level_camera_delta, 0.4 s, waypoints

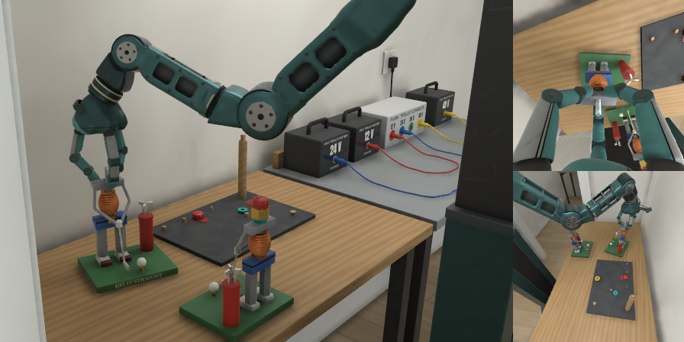R -277 421 1108, 5 100 -7, 100 -5 6, 25, tips 0 -18 151, 16 9 150, -22 12 153. Camera 606, 1 34 94, 100 -2 0

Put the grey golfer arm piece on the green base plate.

R500506500500500500485t500504498i495497498m513493494
